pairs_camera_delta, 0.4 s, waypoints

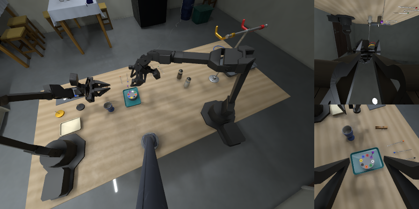R -146 -138 612, -60 41 68, -10 -89 45, 66. L -275 -101 585, 97 -21 11, -23 -86 45, 22. Camera 1449, 0 -47 -88

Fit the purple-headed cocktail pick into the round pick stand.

done
